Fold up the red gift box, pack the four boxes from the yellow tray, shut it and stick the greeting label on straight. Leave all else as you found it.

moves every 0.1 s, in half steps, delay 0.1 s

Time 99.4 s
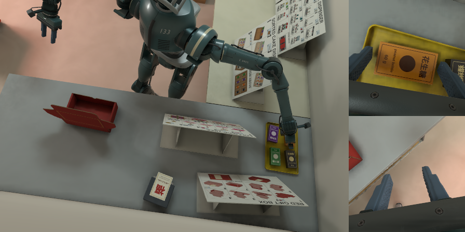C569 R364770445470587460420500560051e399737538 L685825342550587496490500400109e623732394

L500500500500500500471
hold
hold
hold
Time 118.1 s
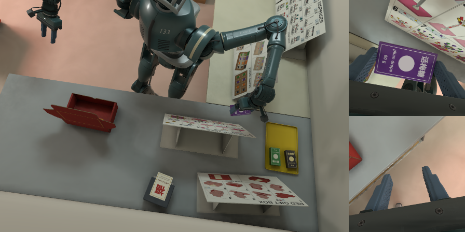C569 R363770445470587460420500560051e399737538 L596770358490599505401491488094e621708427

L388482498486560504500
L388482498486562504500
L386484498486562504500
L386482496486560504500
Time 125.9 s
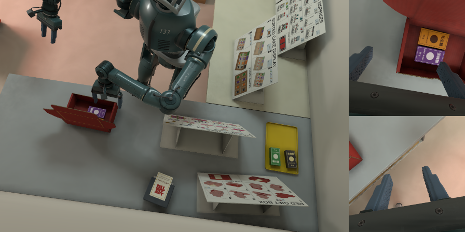C569 R363770445470587460420500560051e399738538 L443784366493595468402499520108e514739351

L602452486504500498500e591452470
L602458484e600452476
L604464482504500498500e604458484
L606468482e608478488
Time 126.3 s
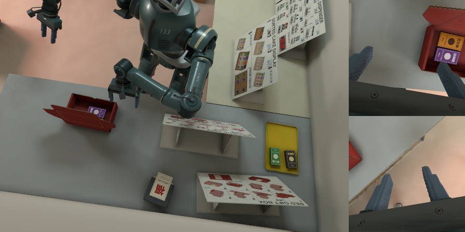C569 R363770445470587460420500560051e399738538 L463774364493595470402499520108e533728344

L608476482504500498500e610496494
L608482480504500498500
L610488478504500496500
L612494478504500496500
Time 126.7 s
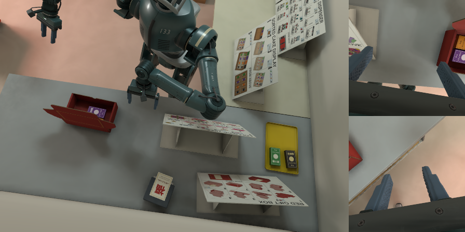C569 R363770445470587460420500560051e399737538 L485768360493596472402499521108e556726343

L612496478504500498500
L614498478506498498500
L614496476
L612496476504498498500
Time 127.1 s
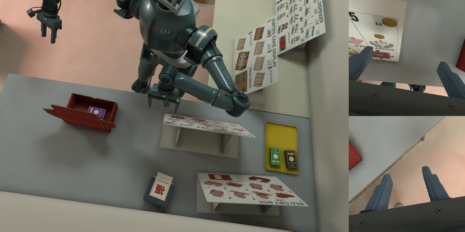C569 R363770445470587460420500560051e399737538 L505767356494596474402499521108e582729350

L610496478504498498500
L612496482506494500500
L612494484506488500500
L612492486508482500500
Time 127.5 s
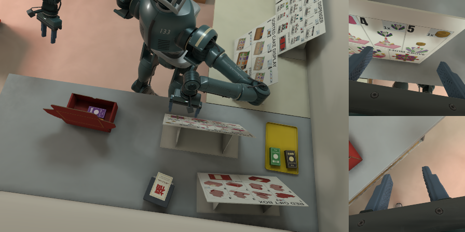C569 R363770445470587460420500560051e399737538 L532766351495597478402499519108e606735366

L612490490510478502500e558530593
L612488492510472504500
L610488496512466504500e542516587
L610486500514462504500e534494585
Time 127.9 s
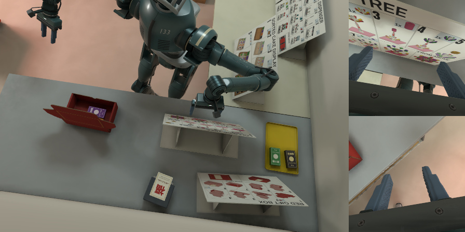C569 R364770445470587460420500560051e399738538 L555764349495599484400496503108e620741386

L612486502516460504500e530474587
Re500500500 L612484502516458504500e522458588
L610484502516456506500e514442582
L610484502516456506500e505434574
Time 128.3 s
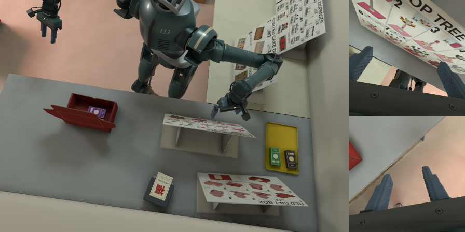C569 R363770445470587460420500560051e399737538 L578761349495600494403493475108e626736405

L610482502514456506500e497428564
L610484502514456504500e491426550
L610486502514456504500e489440528
L608488498514458504500e486446512
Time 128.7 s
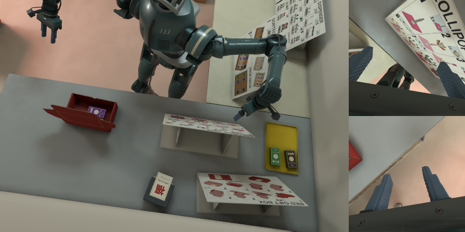C569 R363770445470587460420500560051e399737538 L601758350491600502417494445108e626722418

L606496492512460500500e488460498
L602504486508462494500e494480484
L598518478504464488500
L593530470500466484500
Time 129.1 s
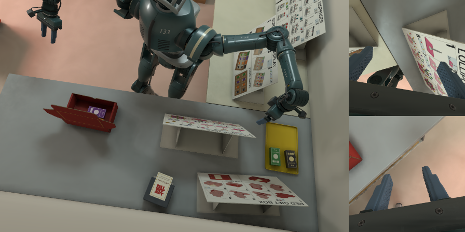C569 R363770445470587460420500560051e399738538 L623756349489599508436499423108e624714418

L589542460496470478500
L583550454493474472500
L579560446491476466500
L579568440489476462500
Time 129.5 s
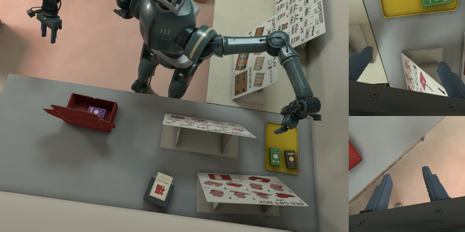C569 R363770445470587460420500560051e399738538 L640763343498600505453504412108e623714412

L577572438487478460500e499524452
L577572438487478458500
L575570436485480458500
L575570438487480458500
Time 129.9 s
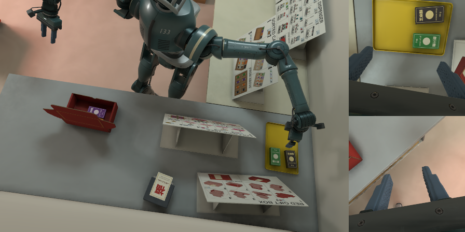C569 R363770445470587460420500560051e399738538 L659778330527596500473507404108e623718402

L573568439487478460500
L571568439487478460500
L563560445487482464500
L551552453489486470500
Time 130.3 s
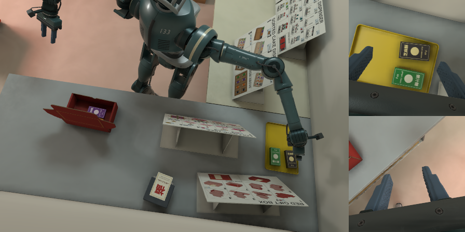C569 R363770445470587460420500560051e399737538 L675791318553585499491504400108e619726386

L529530471494492482500
L508514486
hold
hold
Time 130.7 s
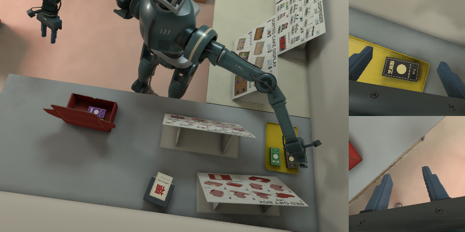C569 R364770444470587460420500560051e399737538 L683798313564577500499501400108e614734376

hold
hold
L498502498
L496502498
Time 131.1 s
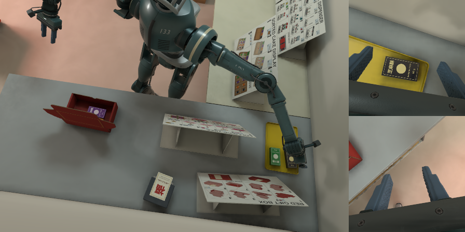C569 R363770445470587460420500560051e399738538 L683798312564577500498501400108e614734376

hold
hold
hold
L500536500
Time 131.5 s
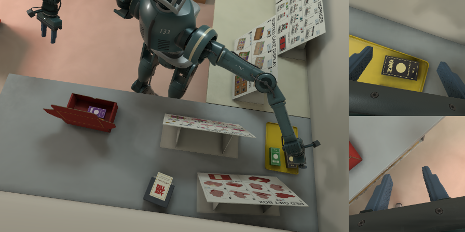C569 R363770445470587460420500560051e399737538 L682798312564577499498501400108e614734376

L500572502
L498594502
L498592502
L498578502
